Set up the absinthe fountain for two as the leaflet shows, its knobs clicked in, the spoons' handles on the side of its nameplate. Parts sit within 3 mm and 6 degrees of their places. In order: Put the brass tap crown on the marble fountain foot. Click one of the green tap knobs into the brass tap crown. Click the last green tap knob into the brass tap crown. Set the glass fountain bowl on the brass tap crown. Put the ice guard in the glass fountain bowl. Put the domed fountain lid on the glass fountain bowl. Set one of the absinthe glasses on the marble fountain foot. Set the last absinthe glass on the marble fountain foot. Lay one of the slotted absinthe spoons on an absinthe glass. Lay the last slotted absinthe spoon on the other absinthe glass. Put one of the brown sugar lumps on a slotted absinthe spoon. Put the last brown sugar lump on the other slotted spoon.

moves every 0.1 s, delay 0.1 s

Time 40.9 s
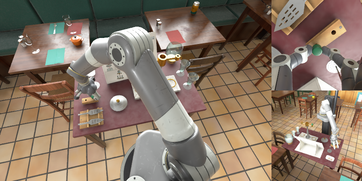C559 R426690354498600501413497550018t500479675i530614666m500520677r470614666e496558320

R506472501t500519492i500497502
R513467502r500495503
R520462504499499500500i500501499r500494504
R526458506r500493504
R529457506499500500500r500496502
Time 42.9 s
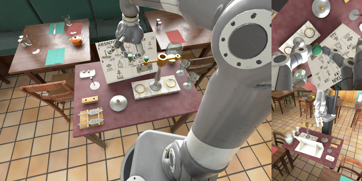C559 R494610370496600500413497550018t500479675i530603674m500520677r470595677e540520285

R549480512
R550484512500500499500
R550488513
R551492513
R552496513500500499500
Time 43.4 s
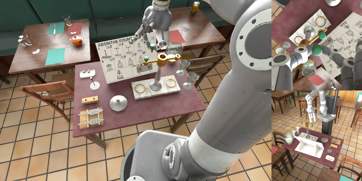C559 R522601377496600500413497550018t500479675i530603674m500520677r470595677e545519281

R552502513
R551507512501501499500
R548512512
R544516510
R533520508
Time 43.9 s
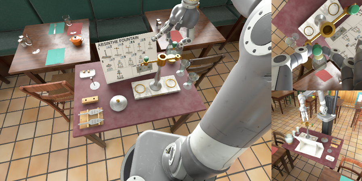C559 R549605384497600501414497550018t500479675i530603674m500520677r470595677e550520285

R521520505
R509518502
R502515500
R500508500
R500502500
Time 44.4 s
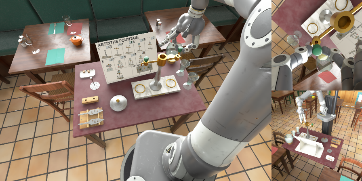C559 R557614386497600501414497550018t500479675i530603674m500520677r470595677e554522290

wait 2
R500501500
R500502500501499500500
R500503500501499501500
R501504500501500501500
R501505500
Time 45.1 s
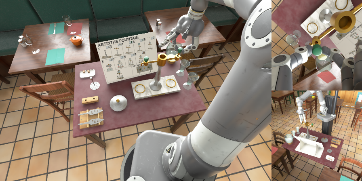C559 R557615386497600502413496550018t500479675i530603674m500520677r470595677e554522289

R500505500
R499505499
R500505500
R500505500
R500505500
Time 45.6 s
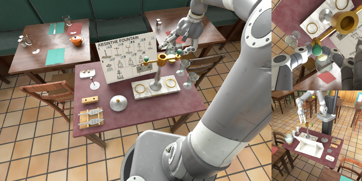C559 R558618386497600502413496550018t500479675i530603674m500520677r470595677e554522290

R500504500
R500504500
R500505500
R500505500
R500505500
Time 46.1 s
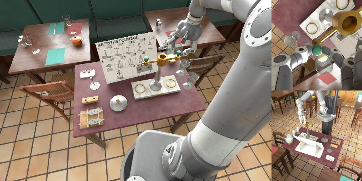C559 R557621386497600502413496550018t500479675i530603674m500520677r470595677e554523291

R500505500
R500505500
R499507499
R499507499
R499507500
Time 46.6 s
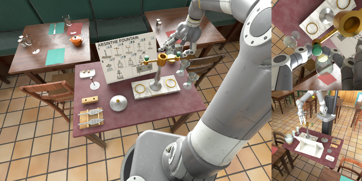C559 R558623387497600503413496550018t500479675i530603674m500520677r470595677e554523291

R499508500
hold
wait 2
R498505499
R498503499
R498501499
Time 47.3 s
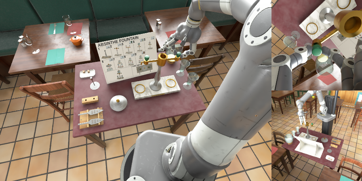C559 R558624387497600503413496550017t500479675i530603674m500519677r470595677e555523291

R498500500
R498498500
R499497500
R499498500
hold
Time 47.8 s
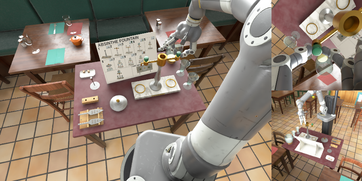C559 R557622387496600503413496550018t500479675i530603674m500520677r470595677e555523291

hold
Rt500510497i500503498m500484494
Rt500499500i500501500m500499500
Rt500498500m500501500
Rt500497500m500502500
Rt500497500i500501500m500503500
Rt500492500i500506496m500508500r500509496
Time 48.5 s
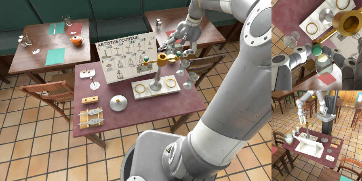C559 R557622387497600503413496550023t500476675i530603673m500522677r470595677e554523291

Rt500492500i500512492m500508500r500517491
Ri500516488r500521487
Ri500514490r500518487
Ri500507495r500512491
R500495499i500505496r500509493
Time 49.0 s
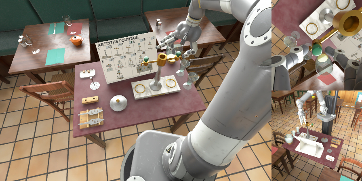C559 R557622387497600503413496550039t500468676i530616664m500530678r470615665e554523291

R501487499i500505495
R501483499i500505496
R501484500i500505496r500501499
R500489500
R500496500
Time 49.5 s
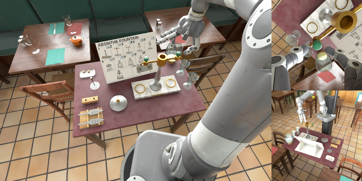C559 R558615386497600503413496550040t500467676i530622659m500530678r470624658e554522289

hold
Ri500501499r500502498
R500500500
Rt500497501i500499501m500503501r500501499
Rt500482506i500491508m500516505r500494505
Rt500461506i500480515m500539505r500485511
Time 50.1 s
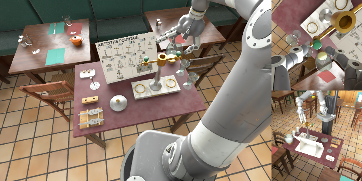C559 R558615386497600503413496550043t500466676i530624657m500532678r470622659e554522289

Rt500447500i500471518m500546501r500477515
Rt500456495i500475513m500542495r500481511
Ri500486506m500526495r500491504
Ri500495502r500500499
Rt500494498r500504497
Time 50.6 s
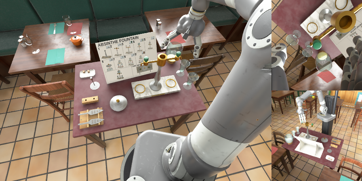C559 R558615386497600503413496550149t500413678i530592677m500586679r470592679e554522289

Rr500505497
R500496501i500499500r500505497
R501491503r500505497
R502491510r500505497
R505498522501500499500r500505497
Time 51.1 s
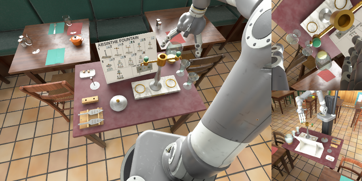C559 R558612388497600503413496550152t500407676i530590678m500591678r470589681e554522289

R508508535502500499500r500505497
R509516543503500498500r500505497
R510522546505500497500r500505497
R509527546506500496500
R510530544506500496500r500507496
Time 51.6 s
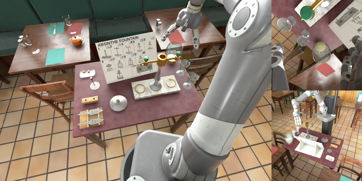C559 R562620409500600507413496549152t500407676i530590678m500591678r470587682e557530305

R509532543506500497500r500507496
R509534541507500496500r500507496
R508535540507500496500r500507496
R508536539507500496500r500507496
R509538538507500496500r500507496
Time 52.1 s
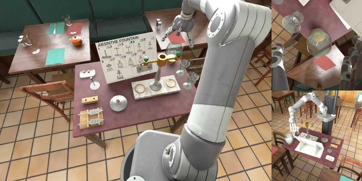C559 R567638432507598517413498549152t500407676i530590678m500591678r470587682e559544323

R507537532506500497500r500507496
R506535524504500498500r500507496
R505529516r500507496
R503521510r500507496
R501512504
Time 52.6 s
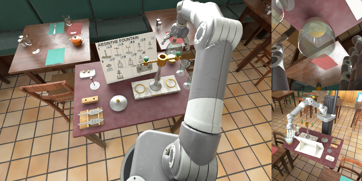C559 R570657446510597522413498550152t500407676i530590678m500591678r470587682e559560336

R500505501
hold
R501500500501500500500
hold
hold
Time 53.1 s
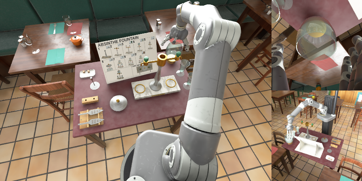C559 R571659447511597524413497549152t500407676i530590678m500591678r470587682e560561337

R500506502
R501513504
R503519506
R503523506
R503524506
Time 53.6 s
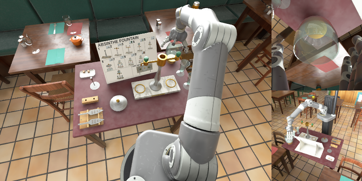C559 R571664449511597524413497549152t500407676i530590678m500591678r470587682e560565339

R502521505
R502516504
R502510503
R501505501
R500501500
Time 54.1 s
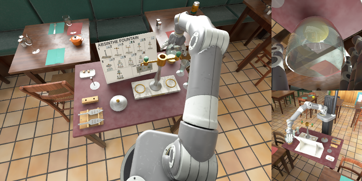C559 R572675451510597524413497549152t500407676i530590678m500591678r470587682e561572343

hold
hold
Rt500505500i500496500m500496500r500499497
Rt500512500i500488500m500488500r500492497
Rt500512500i500488500r500491497
Rt500510499i500489499m500490499
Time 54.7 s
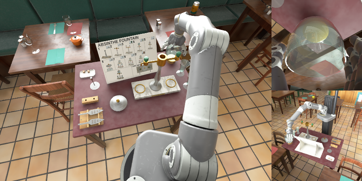C559 R572675451511597524413497549149t500412677i530585679m500585679r470583681e561572343

Rt500508499i500489499m500490499r500493498
Rt500507500i500489500m500489500r500490500
Rt500494500i500488500m500488500r500489500
Ri500494500m500501500r500489500
Ri500495500r500491499
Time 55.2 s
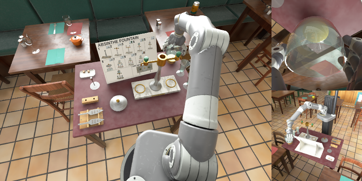C559 R572675451510597524413497549128t500418676i530565678m500570678r470568679e561572343

Ri500499500r500496499
Rt500510501i500497500m500496500r500499500
Rt500521503i500492501m500489501r500495501
Rt500530503i500487501m500485502r500489501
Rt500530502i500483500m500484501r500486500
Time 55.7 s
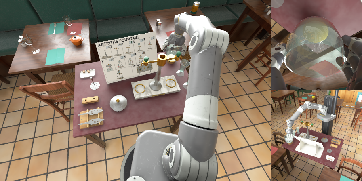C559 R572675451511597524413497549126t500421677i530564678m500570678r470563678e561572343

R500499500t500531501i500480500m500481501r500483500
R500491500e503497498
R500482500m500481501r500483500
R499473499
R498468496
R495463490
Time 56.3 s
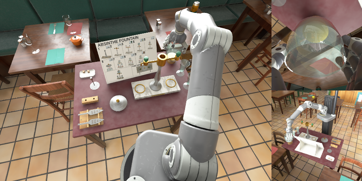C559 R572668451511597524413497549124t500422676i530564678m500570678r470563678e561569341

R492458485
R489454480
R487454478
R487454476
R486455475
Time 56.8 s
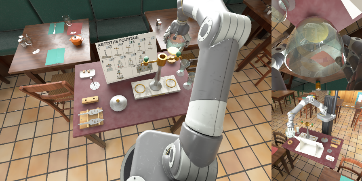C559 R568646442511596524413497549124t500422676i530563678m500570678r470562678e559552330

R485456474
R484456474
R483457472
R483459471
R483460470
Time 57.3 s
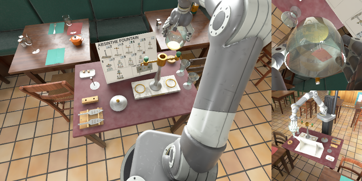C559 R560622428511596525413497549124t500422676i530564678m500570678r470562678e554536314

R482461469
R481462468
R480463467
R480465465
R479468464
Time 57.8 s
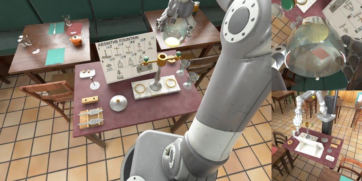C559 R550602410511596525413497549124t500422676i530563678m500570678r470562678e549524295

R478471462
R477475461
R477482460
R479489463
R484499473
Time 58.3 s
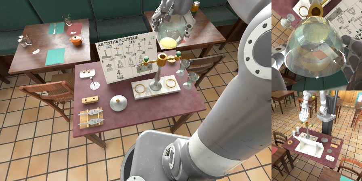C559 R539588389511596525413497549124t500422676i530563678m500570678r470562678e544517274

R490508484
R495513493
R499513498
R500507499
hold
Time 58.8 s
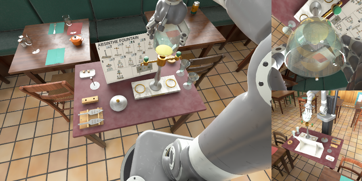C559 R534592381511596524413497549124t500422676i530563678m500570678r470562678e543516267

hold
R500499500
hold
R500500500
R501501500
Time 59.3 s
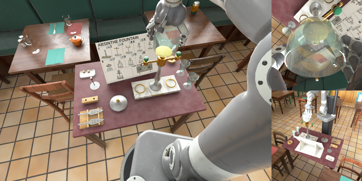C559 R534593381510597524413497549124t500422676i530563678m500570678r470562678e543516267

R501503501
hold
R500500500
R500501499
R500503499
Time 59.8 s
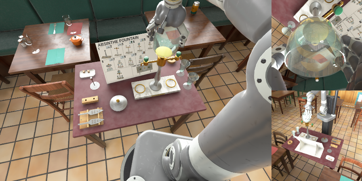C559 R534595381511597524413497549124t500422676i530563678m500570678r470562678e543516268

R500504500
R500504500
R500503500
R500503499
R500504499
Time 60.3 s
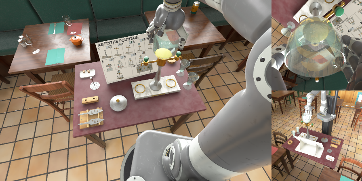C559 R534597381510597524413497549124t500422676i530563678m500570678r470562678e543516268

R500504500
R500503500
R500503499
hold
hold
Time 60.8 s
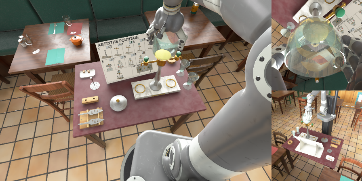C559 R534600381511597524413497549124t500422676i530563678m500570678r470562678e543516269

R500501500
hold
R500502500t500530502i500482500m500482501r500485500
Rt500525504i500492502m500487502r500497501
Rt500507504i500513501m500499503r500520500
Rt500492502i500539494m500512502r500534496
Rt500482498i500547486m500516500r500553482
Rt500488499i500544479m500511499r500536485
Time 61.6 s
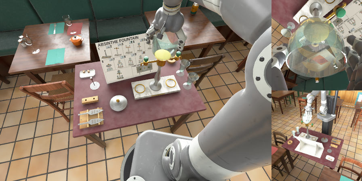C559 R534600381511597524413498549129t500422678i530579679m500575680r470580678e543516269

Rt500495500i500524485m500509499r500522487
Rt500500501i500514490m500505499r500511492
Rt500497499i500505496r500508494
R500499500t500501499i500503498m500497500r500506495
R500492498t500510499m500488500
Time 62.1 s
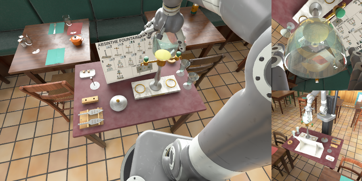C559 R534600381511597524413497549152t500409677i530623658m500590678r470623659e543516269

R499483496
R497477494t500510499m500490499
R497475493t500508499m500490499
R497473494t500507500m500489500
R496473494t500506500m500488500
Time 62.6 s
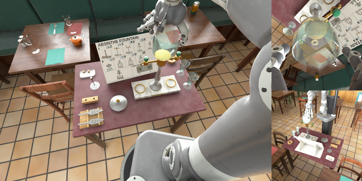C559 R533589378510596524413497549125t500423676i530625657m500572678r470624657e543516265

R490477495t500507500m500488500
R482482498499500501500t500507500m500488500
R469486501498500501500t500508500m500488500
R456490503497500501500t500508500m500488500
R449498504497500502500t500509500m500488500
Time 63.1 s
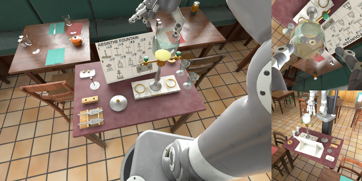C559 R521578377509597522413497549098t500433676i530625657m500554678r470625657e542516265

R448505504497500502500t500509500m500488500
R449511504497500502500t500510500m500488500
R450516504497499502500t500510500m500488500
R451521504497499502500t500510500m500488500
R453524504497500503500t500510500m500489500
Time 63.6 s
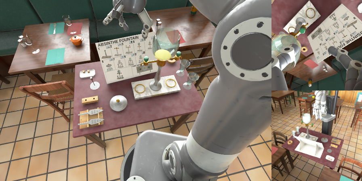C559 R493584379507598516413498549067t500446676i530625657m500536678r470625657e539519280

R456528504498500503500t500511500m500495500
R457531504498500502500t500512500m500496500
R458532503498499502500t500512500
R460534503498499503500t500513499
R462536504t500503499m500496499
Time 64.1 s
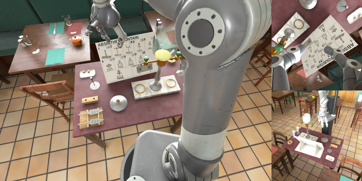C559 R471598380504599511413498550045t500459676i530625657m500528678r470625657e531525296

R464538504499500502500t500508498i500497502m500486496r500496504
R465539503498500502500t500505500i500500499m500501500r500501500
R466540504498500502500t500508499i500499501m500493498r500497502e485520525
R467541504499500502500t500502501i500502498m500508502r500501499e485521524
R468542503499500503500i500501499r500502498e483522521
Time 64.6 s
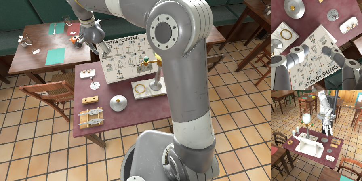C559 R448622382501600506413498550027t500471675i530624657m500521676r470621660e520536310

R469542503
R471543504499499502500i500505496
R472544504499499502500i500505496
R472545504499500502500
R474544503i500502498
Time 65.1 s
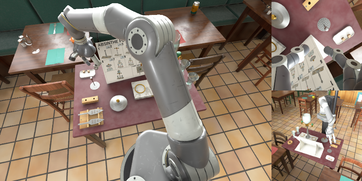C559 R431646382499600503413498550034t500470676i530624658m500527678r470622659e508550321

R477543503500500502500
R483539503500500502500
R490532503
R496524502
R499517500
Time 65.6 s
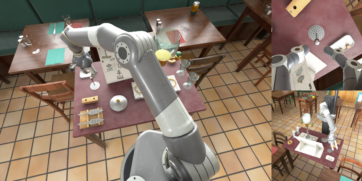C559 R421668384498600502414497550034t500470676i530625657m500527678r470622659e498566327

R501509500
hold
hold
R500499500
R500501500t500503500m500497500r500502498
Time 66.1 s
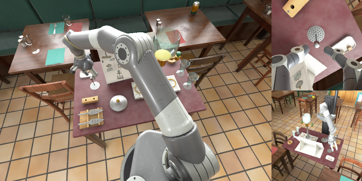C559 R421671384497600502414496550034t500470676i530625657m500527678r470622659e498567328

R500507501t500505499i500499501m500494499
R500514501499499500500t500503500i500500499m500498500
R500516501t500506498i500498501m500493498r500502498
R500514501t500501500i500501499m500501500r500504496
R500508500m500501501
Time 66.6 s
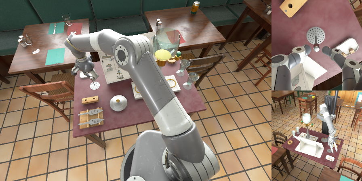C559 R421677384497600501413497549024t500475675i530623658m500522677r470621660e497570329

Rt500498501
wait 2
Rt500503500m500496500r500503497
Rt500505500m500494500
hold
Rt500505500m500494500
